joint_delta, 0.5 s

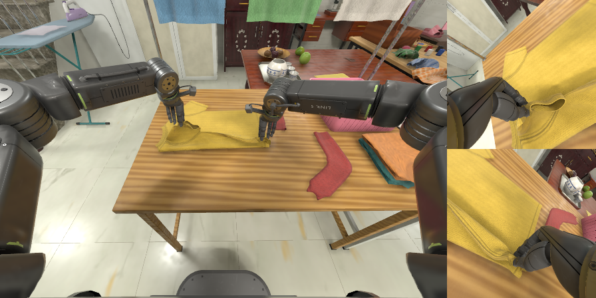R joints 103 34 -113 90 -98 65 -112, 577 -143 822, -29 5 -96, 95 -13 -29, 0, tips 12 31 105, 18 44 106, 5 45 106, -11 39 102, -23 40 92. L joints 102 32 -106 78 85 -70 55, 615 159 857, -29 -4 -96, -95 -12 29, 0, tips 11 -33 105, 18 -44 106, 3 -43 106, -10 -39 103, -23 -40 92. Torso joints 581. Base. Head 0 48. Camera 133 0 1249, 67 0 -75, 0 -100 0

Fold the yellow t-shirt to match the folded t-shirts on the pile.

R479461507422549546560499t506535481i498481491m499489494r500500499l500500500 L437434511344535498441500t506464480i497520490m501511494r500500500l499500500 B500500500
